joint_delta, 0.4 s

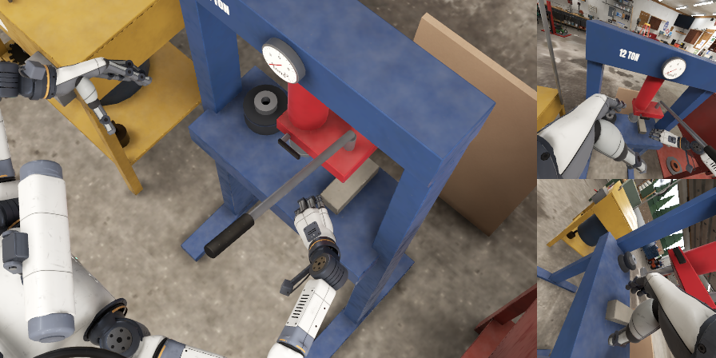R joints 96 69 -102 86 132 -44 -84, 529 -262 1015, 44 4 -90, 25 95 17, 88, tips 15 -5 124, 21 98 126, 4 98 125, -12 99 122, -28 99 105. L joints 127 49 -55 103 100 -91 102, 361 78 1411, 19 -77 -61, -97 -26 3, 96, tips 15 12 123, 21 -106 124, 4 -106 125, -13 -107 122, -28 -104 102. Torso joints 598. Camera 111 -541 2535, 26 27 -93, 69 -73 -2

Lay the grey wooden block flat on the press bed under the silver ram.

R387375551376515537288499t500500500i500500499m500499500r500500500l500500500
